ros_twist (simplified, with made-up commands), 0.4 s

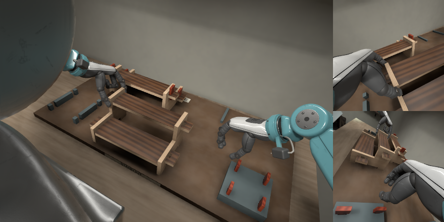R 486 -214 105, -12 17 -98, 44 89 10, 26, tips 16 25 123, 21 64 124, 4 67 124. L 487 169 123, 0 -47 -88, -100 0 1, 46, tips 15 -4 124, 16 -84 125, 7 -45 62. Camera 67 -211 547, 69 32 -65, 48 -87 8

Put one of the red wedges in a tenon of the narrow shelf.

right_twist: {linear: {x: -0.007, y: -0.088, z: -0.016}, angular: {x: -0.30, y: -0.32, z: 0.84}}
right_gripper: {position: 0.031}
right_thumb: {thumb_x: -0.002, thumb_y: -0.007, thumb_z: 0.003}
right_index: {index_x: 0.000, index_y: 0.012, index_z: 0.002}
right_middle: {middle_x: 0.000, middle_y: 0.009, middle_z: 0.003}
left_twist: {linear: {x: 0.000, y: 0.000, z: 0.000}, angular: {x: 0.00, y: 0.00, z: 0.00}}
left_gripper: {position: 0.031}
left_thumb: {thumb_x: 0.000, thumb_y: 0.000, thumb_z: 0.000}
left_index: {index_x: 0.000, index_y: 0.000, index_z: 0.000}
left_middle: {middle_x: 0.000, middle_y: 0.000, middle_z: 0.000}
